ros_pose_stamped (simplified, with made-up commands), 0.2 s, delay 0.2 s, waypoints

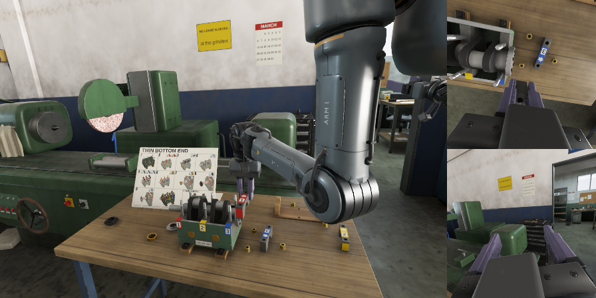R 535 -207 1333, 97 16 19, 14 -98 10, 80. L 352 378 1005, 0 0 -100, -27 -96 0, 22. Base. Camera -355 419 1370, 96 3 -28, 2 -100 -5
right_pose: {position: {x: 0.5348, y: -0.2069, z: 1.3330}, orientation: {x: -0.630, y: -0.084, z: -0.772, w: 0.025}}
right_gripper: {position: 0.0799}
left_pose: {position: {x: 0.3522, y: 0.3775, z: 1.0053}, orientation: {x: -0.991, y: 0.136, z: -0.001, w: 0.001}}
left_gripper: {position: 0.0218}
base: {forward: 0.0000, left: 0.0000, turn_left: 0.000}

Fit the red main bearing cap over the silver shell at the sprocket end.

right_pose: {position: {x: 0.5348, y: -0.2067, z: 1.3329}, orientation: {x: -0.631, y: -0.086, z: -0.770, w: 0.022}}
left_pose: {position: {x: 0.4041, y: 0.4632, z: 1.0194}, orientation: {x: -0.990, y: 0.139, z: 0.003, w: 0.002}}
left_gripper: {position: 0.0000}
base: {forward: 0.0001, left: 0.0002, turn_left: 0.000}
